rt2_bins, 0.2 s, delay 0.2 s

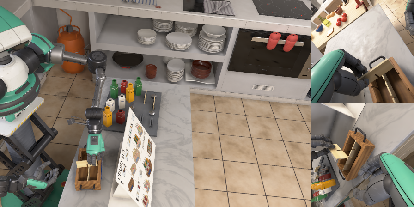R 323 -194 139, -2 100 -7, 68 -4 -74, 30, tips 15 24 125, 21 70 125, 4 69 125, -12 70 122, -28 72 109. L 470 -98 140, 3 -6 -100, -45 89 -6, 0, tips 16 -39 124, 24 -53 125, 6 -52 125, -10 -43 56, -22 -42 50. Base. Camera 917 -818 1232, -19 73 -66, 94 32 9

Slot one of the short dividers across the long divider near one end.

0 128 128 128 128 128 128 175 128 128 128 128 128 128 128 128 128 128 128 128 128 128 128 128 128 127 128 128 128 255 128 128 128 128 128 128 128 128 128 128 128 128 128 128 128 128 128 128
